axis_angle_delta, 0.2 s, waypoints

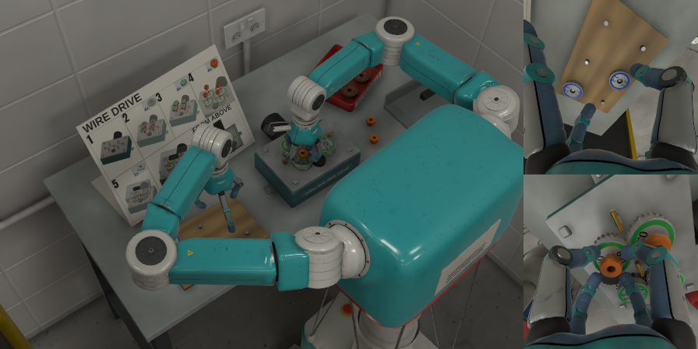R 363 10 118, 0 1 -100, 21 -98 -1, 36, tips 0 -24 123, 25 0 123, 0 25 123, -25 0 123. L 378 273 149, 1 0 -100, -33 -94 0, 60, tips 0 36 123, 90 0 114, 0 -37 123, -96 0 109. Base. Camera -376 769 1453, 46 -38 -80, -66 -75 -1

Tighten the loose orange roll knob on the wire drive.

right position: 0.1 0.0 0.0; rotation: 0.00 0.00 1.00 29.0; thumb: 0.0 0.0 0.0; index: 0.0 0.0 0.0; middle: 0.0 0.0 0.0; ring: 0.0 0.0 0.0
left position: 0.0 0.0 0.0; thumb: 0.0 0.0 -0.1; index: 0.4 0.0 -0.4; middle: 0.0 0.0 0.0; ring: 0.0 0.0 0.0
